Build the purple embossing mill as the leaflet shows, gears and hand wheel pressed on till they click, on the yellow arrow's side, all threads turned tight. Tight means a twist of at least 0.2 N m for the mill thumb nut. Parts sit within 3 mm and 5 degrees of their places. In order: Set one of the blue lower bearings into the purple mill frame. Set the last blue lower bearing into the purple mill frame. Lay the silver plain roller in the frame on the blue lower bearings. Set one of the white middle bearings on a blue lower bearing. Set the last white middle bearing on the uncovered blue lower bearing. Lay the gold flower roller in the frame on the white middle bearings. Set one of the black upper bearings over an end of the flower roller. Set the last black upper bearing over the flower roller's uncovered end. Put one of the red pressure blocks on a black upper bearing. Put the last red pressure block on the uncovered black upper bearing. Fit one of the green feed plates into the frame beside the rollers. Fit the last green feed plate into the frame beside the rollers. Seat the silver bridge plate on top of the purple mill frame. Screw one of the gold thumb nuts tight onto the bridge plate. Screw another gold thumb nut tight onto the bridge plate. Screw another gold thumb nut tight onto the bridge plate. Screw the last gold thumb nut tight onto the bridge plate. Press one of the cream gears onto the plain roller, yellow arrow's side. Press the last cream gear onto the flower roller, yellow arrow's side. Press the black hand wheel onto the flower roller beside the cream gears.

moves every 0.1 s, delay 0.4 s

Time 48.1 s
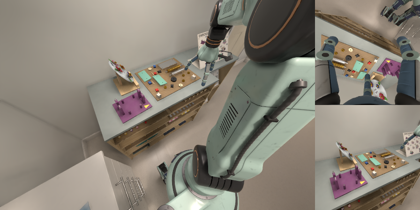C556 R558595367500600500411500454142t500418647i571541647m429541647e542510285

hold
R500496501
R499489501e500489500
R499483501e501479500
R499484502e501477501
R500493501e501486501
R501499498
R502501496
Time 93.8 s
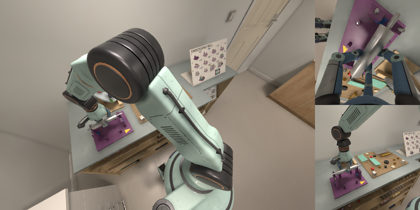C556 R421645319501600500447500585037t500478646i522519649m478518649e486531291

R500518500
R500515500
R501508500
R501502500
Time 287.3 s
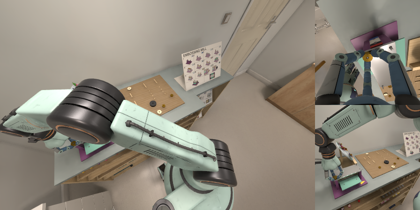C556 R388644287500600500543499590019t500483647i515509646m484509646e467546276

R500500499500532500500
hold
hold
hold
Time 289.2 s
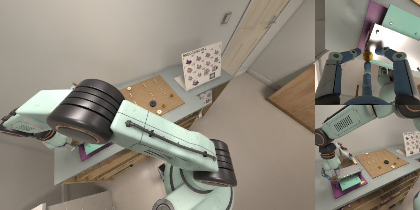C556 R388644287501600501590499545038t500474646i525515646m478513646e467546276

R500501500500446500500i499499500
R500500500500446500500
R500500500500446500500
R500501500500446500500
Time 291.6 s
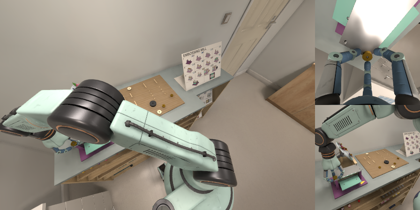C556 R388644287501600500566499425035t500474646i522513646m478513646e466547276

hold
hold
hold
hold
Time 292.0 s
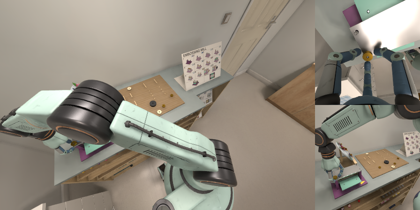C556 R388644287502600500593499464035t500474646i522513646m478513646e466547276

hold
Rt500504500i496498500m504498500
R500500500500500501500
Ri496498500
Rt500504500i496498500m504498500
Ri496498500m504498500
R500501500500503500500t500504500i496497500m504498500
R500501500500523500500t500504500i500499500m504497500
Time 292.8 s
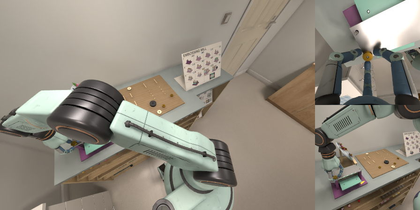C556 R388644287501600500593499464030t500477646i520512646m480512646e467547276

R500501500499543500500t500502499i496498498m503498498
R500501500499552500500t500507496i488495494m509494494
R500501500500554500500t500512494i481492491m515491491
R500500500500555500500t500513494i481492490m516490491
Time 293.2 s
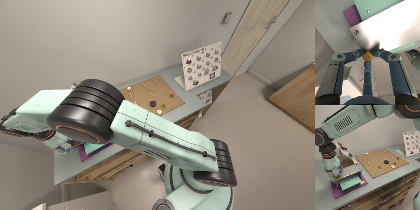C556 R388644287501600500593499462023t500480646i517510647m484510647e467546276

R500500500500554500500m515491491
R500500500500555500500
R500500500500554500500
R500500500500554500500
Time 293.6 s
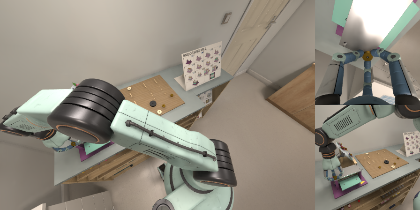C556 R388644287500600500544499410020t500481646i516508646m485509646e467547276

R500500499500554500500
R500500499500554500500
R500500499500555500500
R500500499499555500500
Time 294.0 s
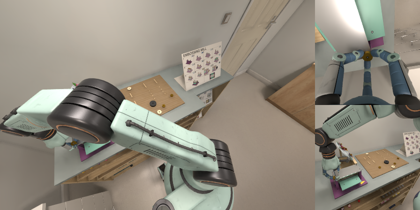C556 R388644287500600500463500407019t500482646i516508646m485508646e467546276

R500500499499554500500
R500500500500554500500
R500500499500553500500
R499500499500554500500
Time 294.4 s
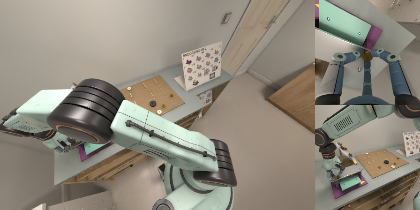C556 R388644287500600500407500464019t500482646i515508646m485508646e467546276

R499500500500555500500
R500500500500554500500
R500500499500554501500
R499500499500555501500
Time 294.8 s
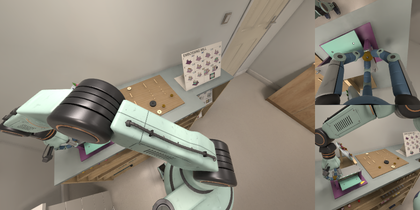C556 R388644287500600500410500544019t500482646i515508646m485508646e467546276

R500500500500554500500i481495491
R500500500500555500500i481498491m514487491
R500500500500554500500
R500500500500554500500
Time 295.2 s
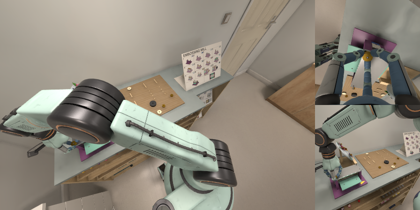C556 R388644287501600500462500593019t500482646i516508646m485509646e467546276

R500500500500555500500
R500500499500555500500
R500500499500550500500i481498491m514487491
R500500499500531500500m515486490
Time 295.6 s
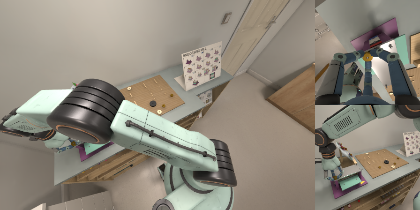C556 R388644287500600500552500586019t500483645i516507646m485511646e467546276

R500500499500511500500
hold
hold
Rt500508496i486498494m512490493
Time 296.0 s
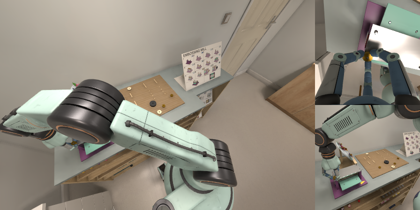C556 R388644287501600500598499522019t500483645i515507646m485510646e467547276

Rt500503499i495500498m504497498
Rt500499500i501500500m499500500
Rt500497500i503502500m497501500
Rt500495500i504502500m496502500
Rt500493500i506505500m495502500
Rt500495501i506505501
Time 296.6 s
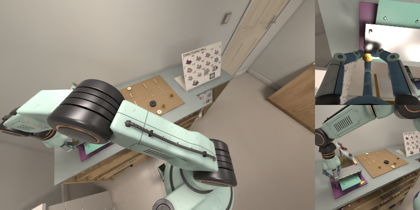C556 R388644288501600500599499512020t500482646i516508646m484510646e467547276

Ri505505501
R500500500500496500500i504504501
R500500500500477500500
R500500500500457500500
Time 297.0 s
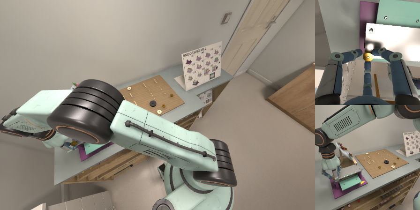C556 R388644287501600500599499512031t500476646i520511646m479512646e467547276

R500500500500448500500i502501501
R500500500499446500500
R500501500499446500500i501500501
R500501501500446500500i500499501
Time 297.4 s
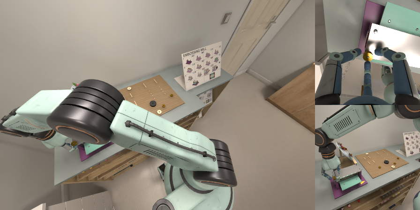C556 R388644287501600500593499536037t500474647i524515646m478513646e467547276

R500501500500445500500i500498501
R500501500500446500500
R500501500500447500500i500497500
R500501500500446500500
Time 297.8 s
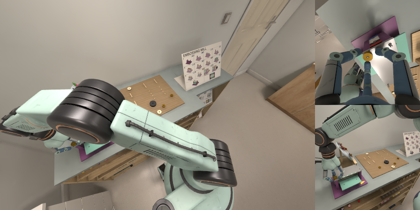C556 R388644287500600500537500593037t500474647i524516647m478513646e467547276

R500500500500446500500i499499499
R500500500500446500500
R500501500500445500500
R500500500500446499500
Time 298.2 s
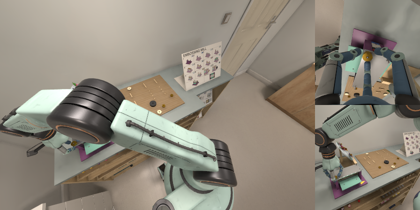C556 R388644287500600500457500590036t500474647i524513647m478512646e467546276

R500500500500446499500
R499501500500446500500
R499500501500446500500
R500501501500446500500
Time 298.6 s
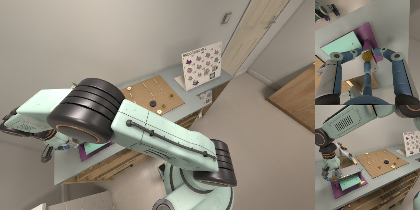C556 R388644287500600500404500529035t500474647i523513646m478512646e467546276

R500501500500445500500t500499500
R500500500500446500500
R500500500500446500500
R500501500500447500500
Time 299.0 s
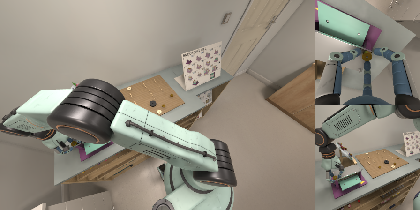C556 R388644287500600500414500449035t500475646i523513646m478512646e467546276

R500501500500445500500
R500500500500446500500
R499500500500445500500t500499501
R499500500500446500500
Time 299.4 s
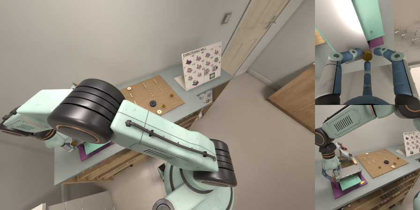C556 R388644287501600500479500402036t500474646i523513646m478512646e467546277

R500501500500446500500
R500501500500450500500
R500501500499469500500
R500501499499489500500
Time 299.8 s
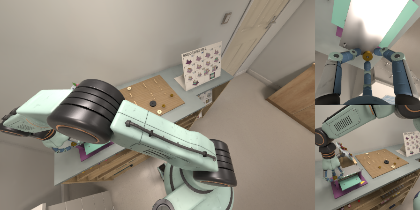C556 R388644287501600500558500419036t500474647i523513646m478512646e467547276

hold
Rt500501500
hold
Ri500500501
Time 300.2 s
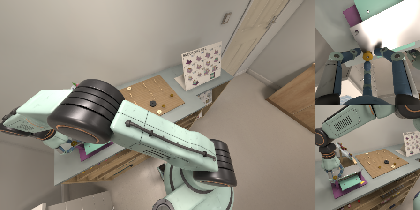C556 R388644287501600500593499464036t500473647i522513646m478512646e467547277

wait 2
Rt500506499i496498500m504498500
hold
Rt500506500i495498500
Rt500504500i496498500m504498500
Rt500499500i496498500
R500501501i496497500m504498500
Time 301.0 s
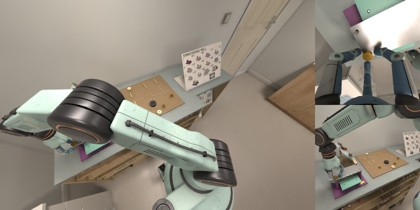C556 R388644287501600500593499464034t500476647i522513647m479512646e467547276

Ri500499500m504498500
Rt500503499i498498499m502499499
Rt500508498i493496496m508496496
Rt500511496i487493494m512493493
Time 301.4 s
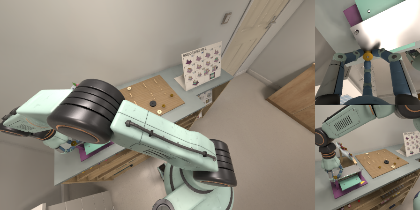C556 R388644287501600500593499464024t500480647i518510647m483510646e467547276

Rt500510496i487492493m513493493
Ri487492493
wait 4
R500501501501511500500
R500501501501531500500
R500501501500545500500
R500501501499549500500
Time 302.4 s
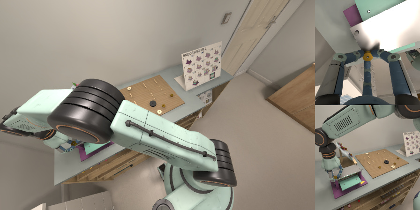C556 R388644287501600500593499464020t500483646i516509646m484508646e467547277

R500501500500549500500
R500501500500549500500
R500501500500549500500
R500501500500550500500
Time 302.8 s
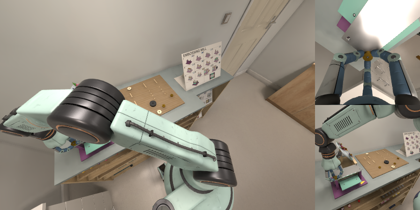C556 R388644288500600500565500424020t500483646i516509646m485509646e467547277

R500501500499550500500i487494494m512494494
R500501500499549500500
R500501500500549499500
R500501499500549500500
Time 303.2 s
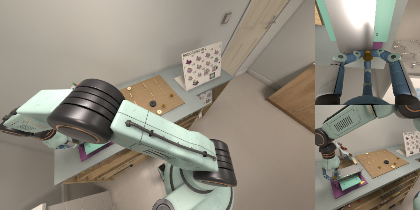C556 R388644288500600500495500400020t500483646i516509646m485509646e467547276

R500501499500549500500i486494493
R500501499499549500500
R499501499499549500500
R499501499500550500500
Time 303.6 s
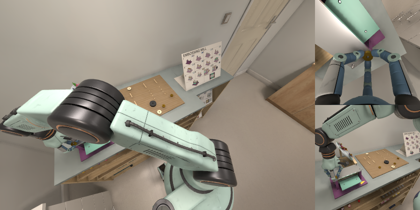C556 R388644288501600500428501431020t500483646i516509646m486509646e467547276

R499501499500544500500
R499501499500534501500
R499501499500527501500
R499501499500524500500
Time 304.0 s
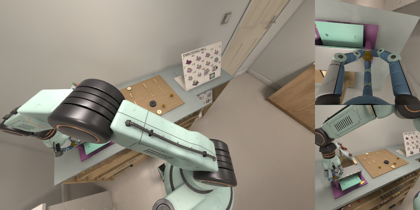C556 R388644288501600500400501498020t500483646i516509646m486509646e467547277

R499501499500524500500
R498501499500524500500i485496493m510492495
R498500499499524500500
R498500499500524501500
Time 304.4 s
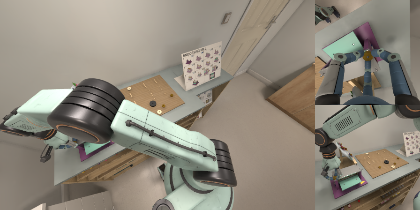C556 R388644288500600500412500547020t500482646i516509646m486510646e467546277

R499501500500524501500
R499501500500525500500
R498501500500525500500
R498501500500525500500
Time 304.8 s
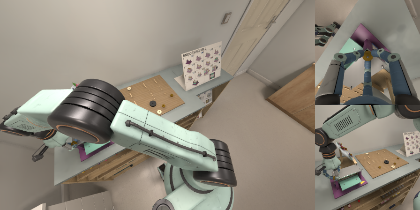C556 R388644288501600500434501575020t500482646i516509646m485509646e467547277

R498501500500524501500t500510495i484498493m509491495
R499501500500524501500
R500501500500524500500t500510495i485501494m508488494
R500501500500525500500
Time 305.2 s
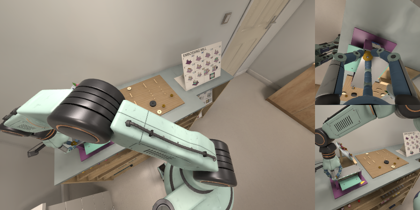C556 R388644288501600500466500594020t500482646i517507646m486511646e467547277

R500501500500525500500i483503494m506485495
R500501501499524500500i483504494m505484495
R500501501499524501500
R500501500500525501500m504482494
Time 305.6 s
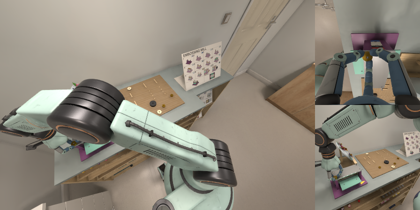C556 R388644287501600500503500600019t500483646i516505645m487513646e467547276

R500501499500525500500
R499501499500525500500i489497495
R499500500500525500500
R500500499500525500500
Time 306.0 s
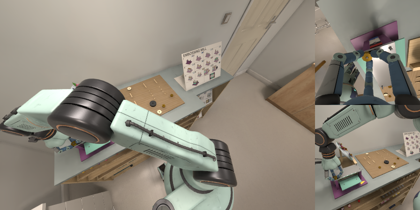C556 R388644288500600500538500592019t500482646i513511645m488513645e467547277

R500501498500525500500t501512495i490498495
R500500498500524500500
R499500498500519500500i495495497m503481495
hold
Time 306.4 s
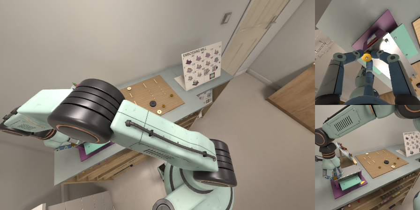C556 R388644288500600500569500572019t500481646i512510645m488514645e467547276

hold
Ri496495497
hold
R498500497500506500500i497494498m501481495
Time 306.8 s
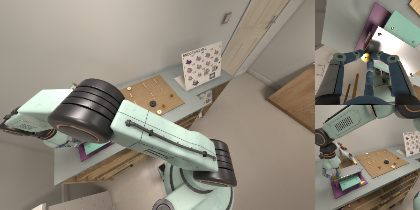C556 R388644288501600500588500548018t500481646i509512644m490514645e467547277

R498500497500516500500
R498500498500522500500
R498500498500524500500
R498500499500520500500t500513494i492494496
hold
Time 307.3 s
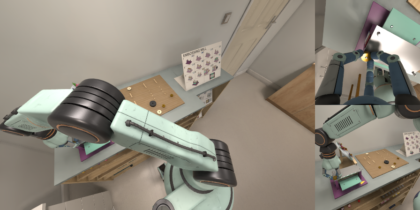C556 R388644288501600500591499541018t500481646i511511644m491515645e467547276

hold
R498501501t500512494i488495495
Ri488492494m510495495
Rt500505498i494496498m505498498
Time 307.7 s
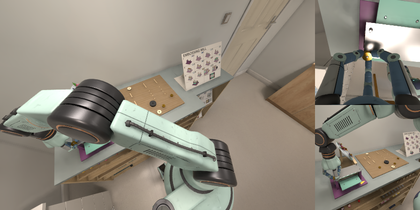C556 R388644287501600500599499512019t500482646i515509646m487511646e466547276

Rt500499500i500499500m500501500
Rt500498500i502501500m498501500
R500501501t500496500i504502500m497502500
Rt500494500i506503500m495505500
Rt500493501i508503501m495507501
Rt500496500i508503501m497507501
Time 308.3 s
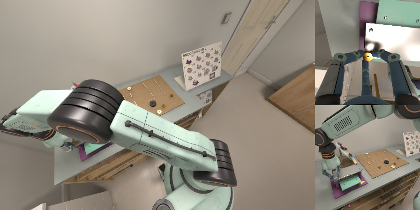C556 R388644287501600500599499512021t500482646i516511646m482503646e466547276

Ri507502502m500505501
R500501500500488500500
R500501500500466500500t500499500i505502501
R500501500500451500500i505501502
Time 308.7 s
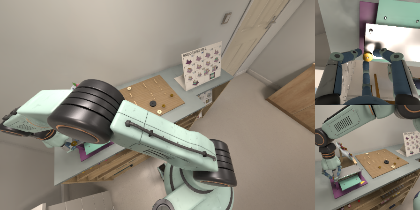C556 R388644288501600500599499512033t500475646i520513645m477509646e467547277

R499501500500446500500
R499501500499446500500
R499502500499446500500i502499501
R500502500500445500500i501498501
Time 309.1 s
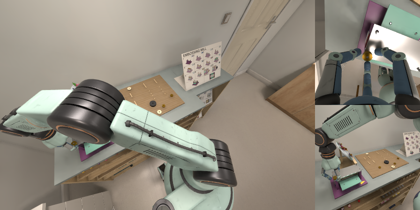C556 R388644288501600500594499535037t500474646i523514646m477513647e467547276

R500502499500446500500
R499502499499445500500i501498501
R500502499499446500500
R500501500500445500500i498499499m500501500
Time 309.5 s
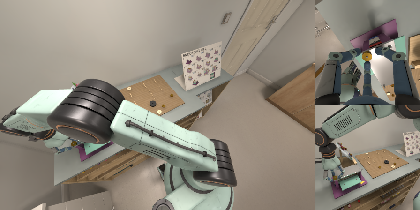C556 R388644288500600501529499596038t500474646i525515647m478513647e467547276

R499501501500446500500i497500499
R499501500500459500500i497500499m499502501
R500501500500481500500
Rm499503501
